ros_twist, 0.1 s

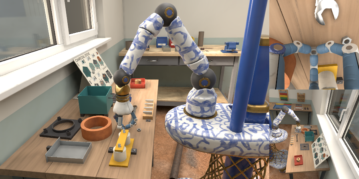R 420 123 12, 0 0 -100, -78 62 0, 13, tips 0 -15 132, 13 7 132, -12 6 132. Base. Camera 251 930 523, 13 -92 -36, -99 -13 -2

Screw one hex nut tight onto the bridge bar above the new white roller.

twist: {linear: {x: 0.000, y: 0.005, z: 0.137}, angular: {x: -0.02, y: 0.04, z: 0.04}}
gripper: {position: 0.000}
thumb: {thumb_x: 0.000, thumb_y: 0.000, thumb_z: 0.000}
index: {index_x: 0.000, index_y: 0.000, index_z: 0.000}
middle: {middle_x: 0.000, middle_y: 0.000, middle_z: 0.000}
cmd_vel: {linear: {x: 0.000, y: 0.000}, angular: {z: 0.00}}
